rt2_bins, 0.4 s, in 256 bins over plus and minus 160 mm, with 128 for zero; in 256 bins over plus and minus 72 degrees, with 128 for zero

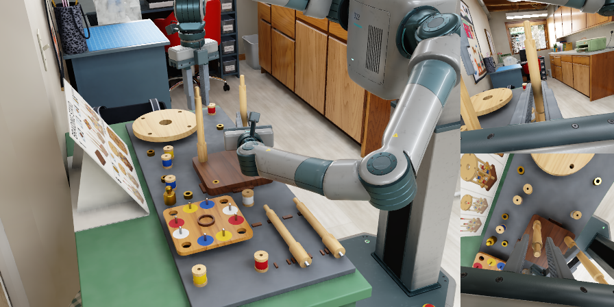R 628 -39 221, 0 0 -100, -95 -32 0, 36. L 498 -37 156, -25 -97 -1, -97 25 0, 19. Base. Camera 917 1204 749, -25 -84 -48, -95 31 -5

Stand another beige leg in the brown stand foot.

0 128 128 128 128 128 128 184 128 128 123 128 128 128 255 128 128 128
